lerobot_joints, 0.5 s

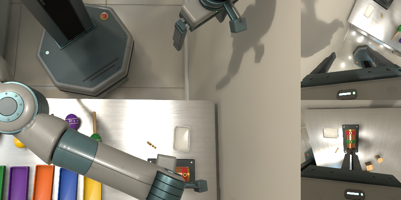R joints 87 -2 -93 31 -90 86 -13, 803 -42 124, 0 0 -100, 71 -71 0, 7. L joints -39 147 33 114 124 -58 49, 544 259 280, 0 0 -100, 0 -100 0, 128. Torso joints 783. Camera 717 -18 963, -14 10 -99, 57 82 0
{"right_j1.pos": 86.6, "right_j2.pos": -1.6, "right_j3.pos": -92.7, "right_j4.pos": 30.7, "right_j5.pos": -89.5, "right_j6.pos": 85.5, "right_j7.pos": -12.6, "right_grip.pos": 5, "left_j1.pos": -39.0, "left_j2.pos": 146.5, "left_j3.pos": 32.7, "left_j4.pos": 113.7, "left_j5.pos": 123.9, "left_j6.pos": -57.5, "left_j7.pos": 48.6, "left_grip.pos": 100, "t1.pos": 782.6}

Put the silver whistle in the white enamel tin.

{"right_j1.pos": 86.8, "right_j2.pos": -0.5, "right_j3.pos": -92.7, "right_j4.pos": 33.2, "right_j5.pos": -89.6, "right_j6.pos": 85.6, "right_j7.pos": -11.2, "right_grip.pos": 0, "left_j1.pos": -39.0, "left_j2.pos": 146.5, "left_j3.pos": 32.7, "left_j4.pos": 113.7, "left_j5.pos": 123.9, "left_j6.pos": -57.5, "left_j7.pos": 48.6, "left_grip.pos": 100, "t1.pos": 782.6}
